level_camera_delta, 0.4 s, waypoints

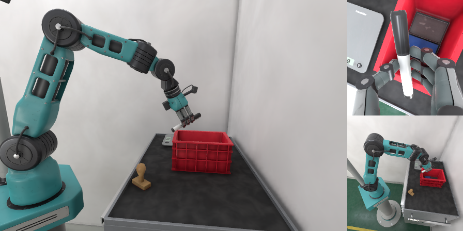R 53 171 687, 41 87 26, 34 12 -93, 12, tips 0 -14 122, 19 12 123, 0 13 123, -19 13 123. Camera 350, 0 21 98, 100 -2 0

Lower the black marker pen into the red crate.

R561502505527530510488t500513494i500493497m500493497r500493497
